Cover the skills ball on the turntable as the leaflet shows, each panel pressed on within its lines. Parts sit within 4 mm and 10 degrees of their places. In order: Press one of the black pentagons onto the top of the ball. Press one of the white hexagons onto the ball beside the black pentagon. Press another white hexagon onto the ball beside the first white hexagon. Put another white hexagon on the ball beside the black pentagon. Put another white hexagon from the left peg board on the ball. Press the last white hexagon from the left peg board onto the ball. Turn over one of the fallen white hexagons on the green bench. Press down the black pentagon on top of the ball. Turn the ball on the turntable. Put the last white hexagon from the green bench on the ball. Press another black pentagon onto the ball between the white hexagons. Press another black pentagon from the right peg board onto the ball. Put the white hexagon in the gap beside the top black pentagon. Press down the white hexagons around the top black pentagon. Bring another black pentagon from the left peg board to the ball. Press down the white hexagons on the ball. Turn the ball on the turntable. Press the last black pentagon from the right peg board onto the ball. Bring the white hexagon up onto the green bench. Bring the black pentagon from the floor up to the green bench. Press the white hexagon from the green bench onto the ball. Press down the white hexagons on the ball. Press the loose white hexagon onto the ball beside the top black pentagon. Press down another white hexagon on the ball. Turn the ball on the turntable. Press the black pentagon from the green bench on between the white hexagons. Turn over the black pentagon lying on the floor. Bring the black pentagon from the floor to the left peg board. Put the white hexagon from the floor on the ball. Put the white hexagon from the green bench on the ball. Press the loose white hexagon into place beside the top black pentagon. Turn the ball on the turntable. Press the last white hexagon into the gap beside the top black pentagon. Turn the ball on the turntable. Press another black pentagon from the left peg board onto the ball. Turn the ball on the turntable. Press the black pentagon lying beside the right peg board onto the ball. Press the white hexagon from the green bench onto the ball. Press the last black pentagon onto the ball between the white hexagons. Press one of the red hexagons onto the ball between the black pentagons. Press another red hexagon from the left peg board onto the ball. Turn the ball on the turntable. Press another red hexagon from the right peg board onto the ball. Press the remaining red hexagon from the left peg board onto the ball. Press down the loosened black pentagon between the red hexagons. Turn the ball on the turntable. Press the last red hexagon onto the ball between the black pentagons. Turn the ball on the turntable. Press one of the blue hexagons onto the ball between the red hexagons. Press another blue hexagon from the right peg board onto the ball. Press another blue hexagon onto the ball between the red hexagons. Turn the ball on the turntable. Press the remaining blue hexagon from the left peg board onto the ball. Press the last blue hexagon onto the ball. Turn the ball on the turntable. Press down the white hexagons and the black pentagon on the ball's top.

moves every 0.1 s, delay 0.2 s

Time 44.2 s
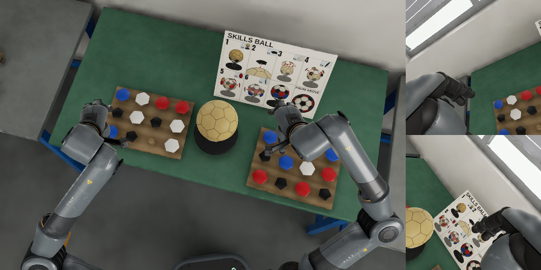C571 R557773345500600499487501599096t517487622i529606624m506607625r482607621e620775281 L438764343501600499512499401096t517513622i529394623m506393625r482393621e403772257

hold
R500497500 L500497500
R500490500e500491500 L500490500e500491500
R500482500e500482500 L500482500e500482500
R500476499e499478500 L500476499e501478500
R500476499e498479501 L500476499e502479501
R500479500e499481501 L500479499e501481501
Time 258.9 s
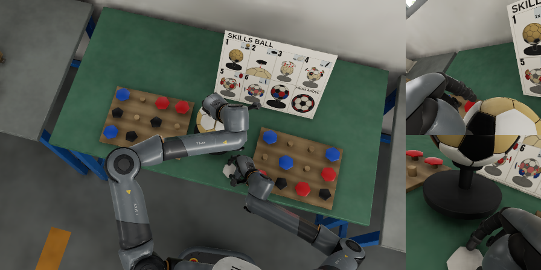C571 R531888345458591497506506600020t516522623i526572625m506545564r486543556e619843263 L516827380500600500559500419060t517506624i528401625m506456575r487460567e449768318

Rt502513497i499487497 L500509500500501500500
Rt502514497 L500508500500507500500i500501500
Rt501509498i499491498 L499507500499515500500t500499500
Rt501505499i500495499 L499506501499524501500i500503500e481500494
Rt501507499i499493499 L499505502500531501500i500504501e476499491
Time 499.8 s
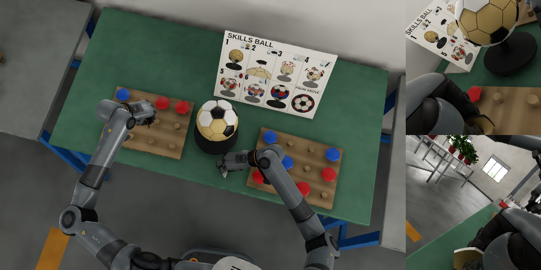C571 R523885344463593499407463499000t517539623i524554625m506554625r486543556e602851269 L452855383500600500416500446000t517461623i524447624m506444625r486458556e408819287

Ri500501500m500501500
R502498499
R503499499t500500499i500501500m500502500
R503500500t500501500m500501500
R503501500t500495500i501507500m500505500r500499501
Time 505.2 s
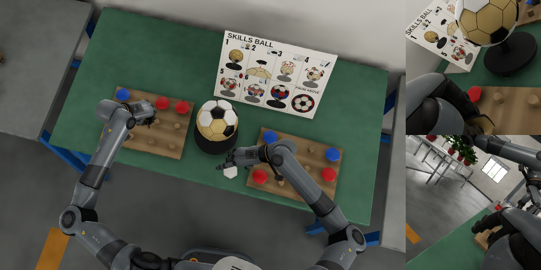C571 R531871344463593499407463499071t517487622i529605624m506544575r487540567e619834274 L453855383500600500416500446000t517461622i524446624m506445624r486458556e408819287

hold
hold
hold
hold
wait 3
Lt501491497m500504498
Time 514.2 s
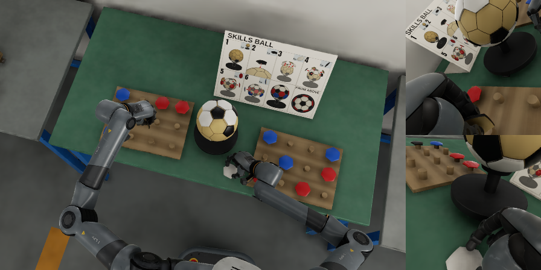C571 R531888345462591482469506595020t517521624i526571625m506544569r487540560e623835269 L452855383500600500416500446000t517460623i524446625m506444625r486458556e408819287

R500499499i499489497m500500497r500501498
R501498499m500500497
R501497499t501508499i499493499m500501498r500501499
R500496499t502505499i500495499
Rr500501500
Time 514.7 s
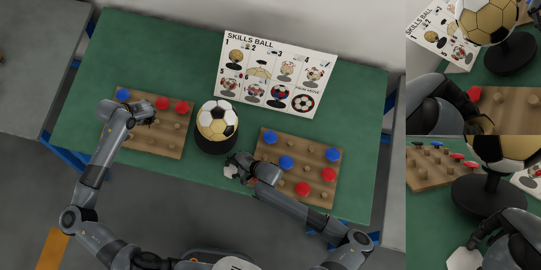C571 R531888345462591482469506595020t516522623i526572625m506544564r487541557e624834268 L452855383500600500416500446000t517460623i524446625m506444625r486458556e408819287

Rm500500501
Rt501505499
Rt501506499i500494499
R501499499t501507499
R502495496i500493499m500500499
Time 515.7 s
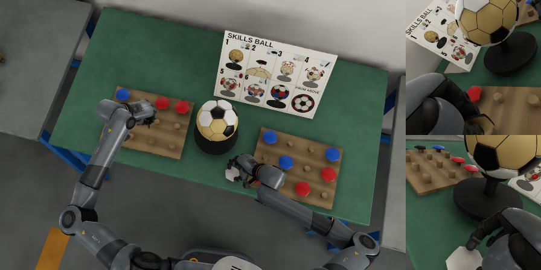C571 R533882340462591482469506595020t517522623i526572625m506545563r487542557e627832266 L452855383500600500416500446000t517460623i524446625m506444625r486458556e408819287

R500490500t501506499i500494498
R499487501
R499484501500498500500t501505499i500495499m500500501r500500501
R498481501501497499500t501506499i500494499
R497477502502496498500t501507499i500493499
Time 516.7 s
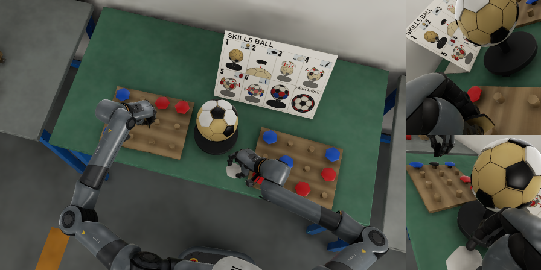C571 R532862340469593482457503590020t517522623i526572625m506545563r486543556e630823270 L452855383500600500416500446000t517460623i524446625m506444625r486458556e408819287

R492469508504487496500e494479520
R492470508504487496500
R491471509504488496500
R491472509504488496500
R491473510504487496500
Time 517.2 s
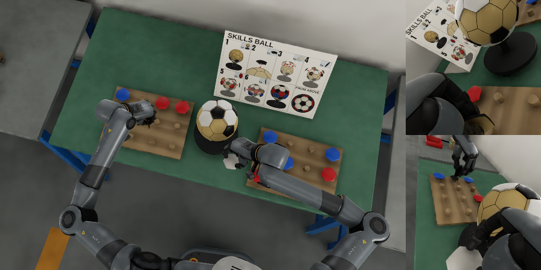C571 R529845344481597483436500577020t517522623i526572625m506545563r486543556e628812280 L452855383500600500416500446000t517460623i524446625m506444625r486458556e408819287

R491474510504487496500
R491475510505488496500t501508499i499492499
R491476510505488496500t501507499i500493499
R490477510504487496500
R490479511504487496500
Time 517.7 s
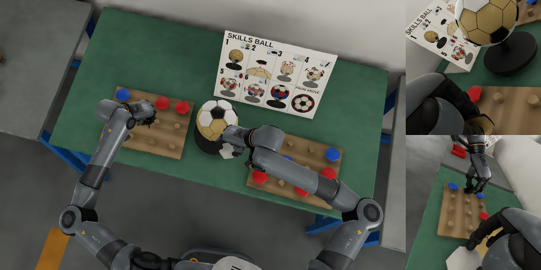C571 R524831350492599488420500560020t516522623i526572625m506545563r486543556e621804290 L452855383500600500416500446000t517460623i524446625m506444625r486458556e408819287

R491481511504488496500t501508499i499492498
R491482511505488496500
R491483510505487496500t501509498i499491497
R492485510504487496500t501510498i499490498
R493488510504488496500t501512498
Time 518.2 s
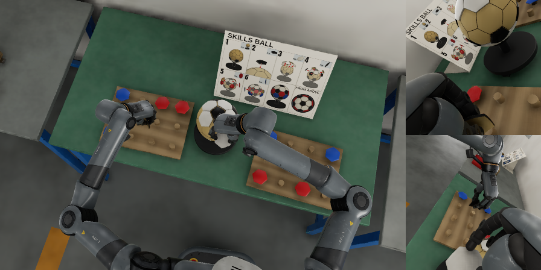C571 R519820356502600496408503538020t516521624i526571625m506545563r486543556e611797298 L452855383500600500416500446000t517460623i524446625m506444625r486458556e408819287

R493490510505488496500t502515497i499486497
R493492510505487496500i499487496
R494494509505487496500t502512498i499488497
R495496509504488496500t502510498i499490497
R496498508504488495500i499490498
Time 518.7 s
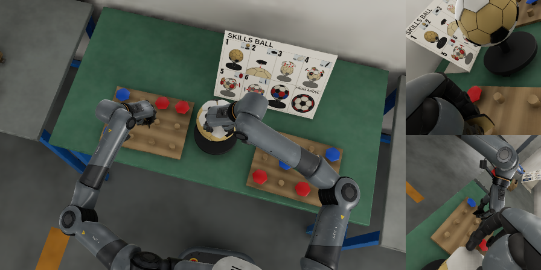C571 R516815362509599506401508515020t515522623i526571625m506545563r486543556e601792304 L452855383500600500416500446000t517460623i524446625m506444625r486458556e408819287

R496501507505487496500t502509498i499492498
R497504507505487496500t502511498i499490498
R498506507505488496500
R499508505504488496500t502508498i500492498
R501510504503490496500t502506499i500494499
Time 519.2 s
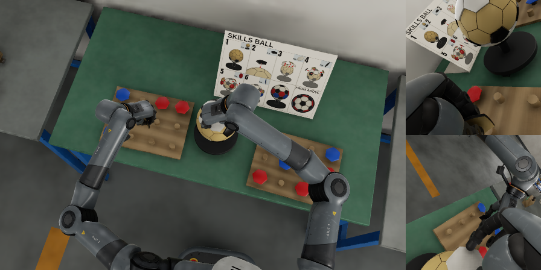C571 R514815367514597517402516492020t516522623i526572625m506545563r486543556e593789306 L452855383500600500416500446000t517460623i524446625m506444625r486458556e408819287

R501511504503492497500t502504499i500496499m500500501r500500501
R502512503503494498500t501505499i499495499r500499501e501501500
R502513502502495499500t501506499
R502510501i500494499
R502508500500499499500t501507499i500493499
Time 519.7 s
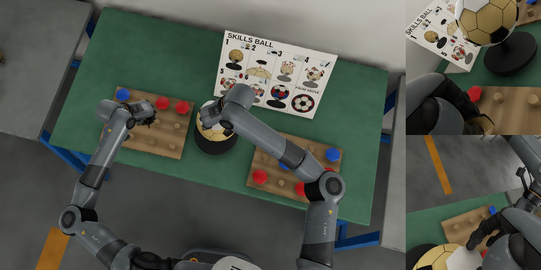C571 R514821369516595525405522477020t516521623i526572625m506545564r486543557e591790307 L452855383500600500416500446000t517460623i524446625m506444625r486458556e408819287

R501504500r500501499
R500501500500500500500m500500499
hold
hold
R501505497502501500500
R502511494505501501500
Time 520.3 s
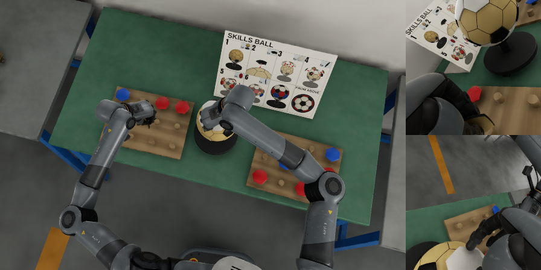C571 R515824370517595526406523476020t516522623i526572625m506545563r486543556e591791307 L452855383500600500416500446000t517460623i524446625m506444625r486458556e408819287

R502513494505501501500t501506499i500494498m500500501
R502511495504501500500
R501508498i500495499r500499501
R500504502501500500500i500494499
R500503503t501507499
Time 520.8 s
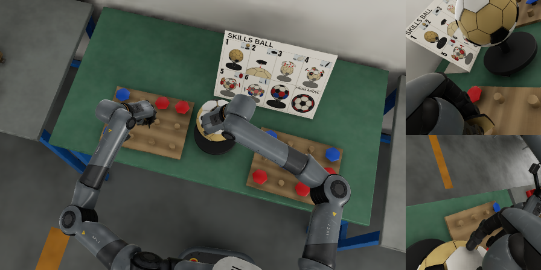C571 R515829367516593532405524479020t516521623i526572625m506545564r486543556e596795305 L453855383500600500416500446000t517460623i524446625m506444625r486458556e408819287

Ri499493499
R500501501m500500499r500501499
R500501500
hold
R500500500
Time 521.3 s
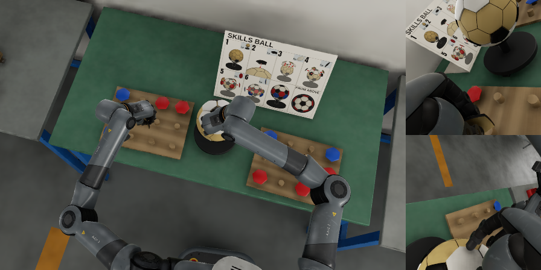C571 R515830368516593533405524479020t516522623i526572625m506545564r486542557e596796305 L452855383500600500416500446000t517460623i524446625m506444625r486458556e408819287

hold
hold
R500500500t501506499i500494498
hold
Ri500494499m500500501
hold
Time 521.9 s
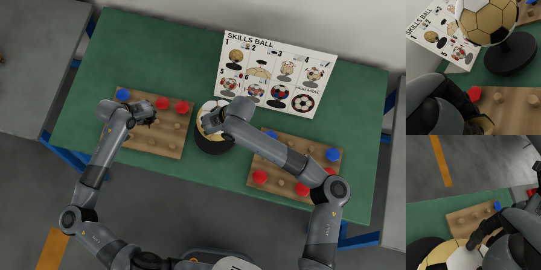C571 R515831368516593533405524479020t516522623i526572625m506545563r486543556e596796305 L452855383500600500416500446000t517460623i524446625m506444625r486458556e408819287

R500500500
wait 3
R500501501
hold
Rt501507499i499493498m500500499
Rt501506499i500494498
Rt501508499i499492498 Lt501491496i500505499m500502499
Rt501509498i499491498
R500501500502499501500t501506499i500493499m500500503r500499502
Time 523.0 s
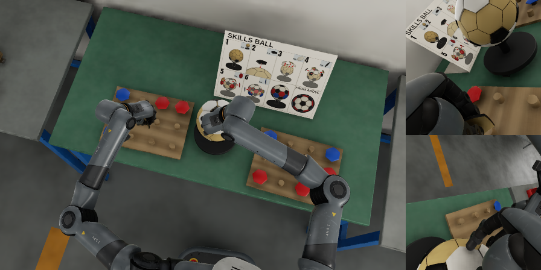C571 R515831369517593533405524479020t516522623i526572625m506545563r486543556e596796305 L452855383500600500416500446000t517460623i524446625m506444625r486458556e408819287

R501502500504499502500t501501500i500498500m500500506r500499505
R502502499508498504500t500498500i500502500m500499510r500497508
R502502499511496505500r500499506
R502502498513496504500t500498500i500503500m500500505r500499505
R502502498514497503500m500500503r500500503
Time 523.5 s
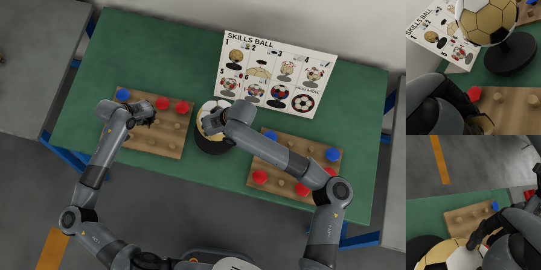C571 R515831368513591539405523479021t516521623i526572625m506544569r487542561e599797304 L452855383500600500416500446000t517460622i524446625m506444625r486458556e408819287

R502502497514497502500t501498501i500502501
R501502497514498501500t500499500i500502501m500500501
R500502498510500499500
R499502499506502498500t500501500
hold
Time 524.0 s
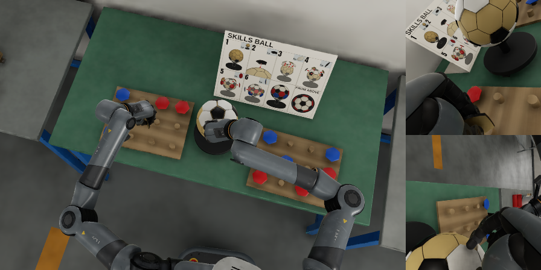C571 R516831367506579561405523479024t517518624i526573625m506544575r487541566e608802299 L452855383500600500416500446000t517460622i524446625m506444625r486458556e408819287

R500501501
R501501501500500499500
hold
Ri500501500
R499502501500501499500t500505499i499495499m500500499
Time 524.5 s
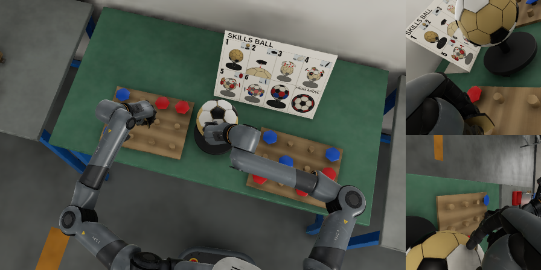C571 R516830367508575565405526482023t517519624i526573625m506544575r487541566e609803299 L452855383500600500416500446000t517460622i524446625m506444625r486458556e408819287

R498502500501501498500t501510498i499490498m500500497r500500497
R498502500t501515497i499486497
R499502501t501515497i498483496m500500497r500500497
R501501501499499502500m500500497r500500497
R503500502498498504500t499491502i500503501m500500503r500500503
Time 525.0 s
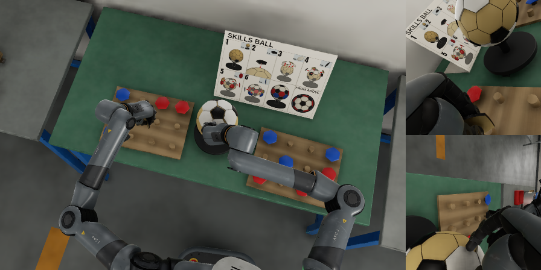C571 R514831366510575566406528482012t517528622i526569624m506544573r487541564e608802299 L452855383500600500416500446000t517460622i524446625m506444625r486458556e408819287

R503500503498498504500t499487503i501508502 Lt501491497i500506498m500503499
R502501502498498502500t499484503i501511502
Rt499489502i500504501
Rt500493501
Rt500498500i500499500
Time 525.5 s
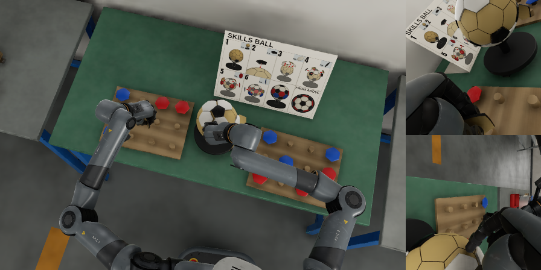C571 R515831367505577564405523479016t517524623i526569625m506544575r487541566e609803298 L453855383500600500416500446000t517460622i524446625m506444625r486458556e408819287

hold
Rt500503500
Rt500504500
Rt500504500
Rt500505499
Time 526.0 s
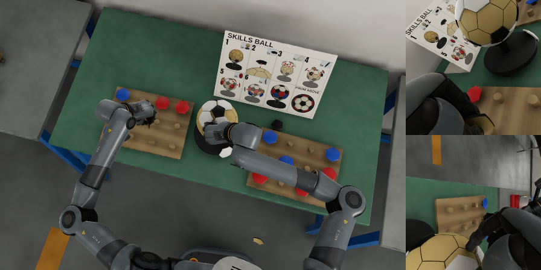C571 R515831367504577564405523479022t517519624i526570625m506544575r487541566e609803298 L453855383500600500416500446000t517460622i524446625m506444625r486458556e408819287

hold
Rt501504499
hold
Rt501503500
hold
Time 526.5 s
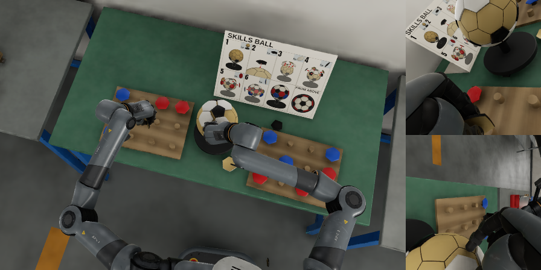C571 R515831367504577564405523479018t516522624i526570625m506544575r487541566e609803298 L453855383500600500416500446000t517460622i524446625m506444625r486458556e408819287

hold
Rt500503500
hold
hold
Rt501503499
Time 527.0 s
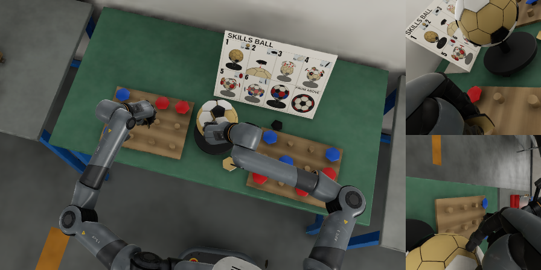C571 R515831367505577564405523479018t517523624i526570625m506544575r487541566e609803298 L453855383500600500416500446000t517460622i524446625m506444625r486458556e408819287

hold
hold
hold
hold
hold
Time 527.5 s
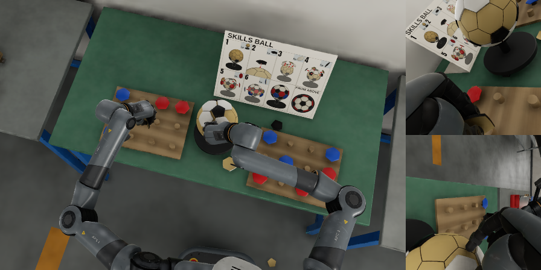C571 R515831367505577564405523479017t517523623i526570625m506544575r487541566e609803298 L453855383500600500416500446000t517460622i524446625m506444625r486458556e408819287

R500501500500499501500
R500501500499498503500t500503500
R500500500498496505500e505500497
R501500501497496505500
R501501502498497504500
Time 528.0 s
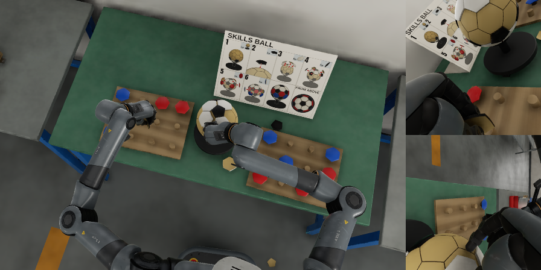C571 R515831367502577564405521477018t517523623i526570625m506544575r487541566e610804298 L452855383500600500416500446000t517460622i524446625m506444625r486458556e408819287

hold
R499503502
hold
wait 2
R499502501
Rt501504499
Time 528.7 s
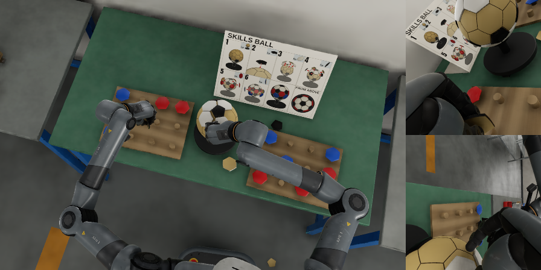C571 R515830366496578562405516473018t517523624i526570625m506544575r487541566e611804297 L453855383500600500416500446000t517460622i524446625m506444625r486458556e408819287

hold
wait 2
R498502500500500500500
R497503500501501499500 Lt502491497i500507497
R496503500501501499500
R496503500501501499500
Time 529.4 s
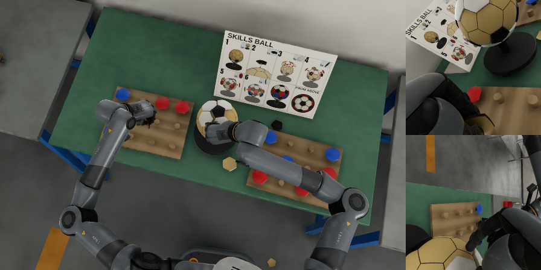C571 R515831366496578562405517474018t517522623i526570625m506544575r487541566e611804297 L453855383500600500416500446000t517460622i524446625m506444625r486458556e408819287

R497503500501501499500t501506500
hold
R498502500
Rt501508499
hold
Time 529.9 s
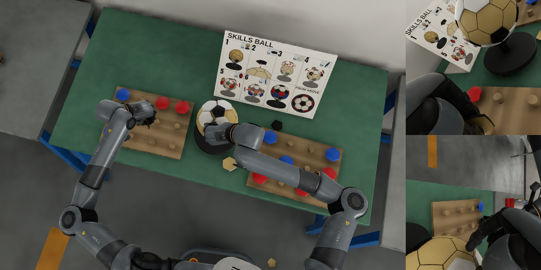C571 R514831366499577564405519476019t516521624i526570625m506544575r487541566e610804298 L453855383500600500416500446000t517461623i524447625m506444625r486458556e408819287

hold
R500501501499500500500t501508499
R500500501498500499500t501506499i500502500
R499501501499500499500
R497502500501501498500t501503499
R496503500501502497500t501500499i500503500
R496503501501503497500i500501500
R496503501501503497500t501497499i500504500
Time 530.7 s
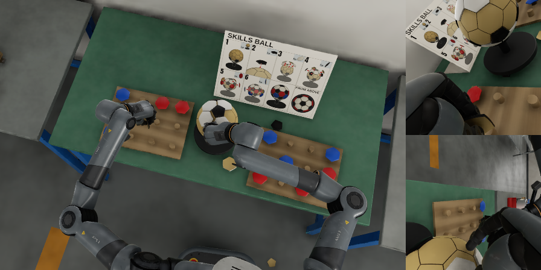C571 R514831366502577563405521477017t517524624i526571625m506544575r487541566e610803298 L453855383500600500416500446000t517461623i524447625m506444625r486458556e408819287

R496503500501502497500i500501500
R496503501501502497500t501495500i500505500
R497502501501502497500t501497500i500502500
R497502501501502497500t501494501i500505500
R497502501501502498500t501494501
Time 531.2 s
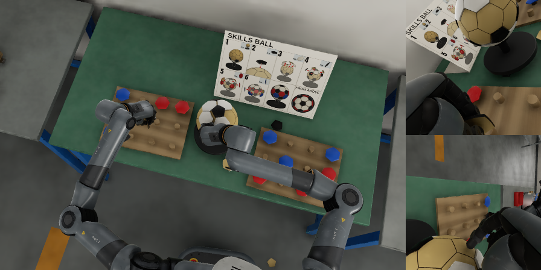C571 R512832366510576565406527482025t517518623i526575625m506544575r487541566e606802300 L452855383500600500416500446000t517461623i524447625m506444625r486458556e408819287

R499502501501502499500t500494501i500503500
Rt500496500
Rt500497500
R501500500
Rt500499500
